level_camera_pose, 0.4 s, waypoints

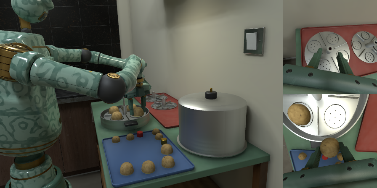R -36 310 933, 0 100 1, 85 0 52, 51. L 34 315 1443, 64 77 -5, -8 0 -100, 44. Base. Camera 399, -2 24 97, 100 6 0
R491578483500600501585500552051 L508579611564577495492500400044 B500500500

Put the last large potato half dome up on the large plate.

R489578502500600501571499571041
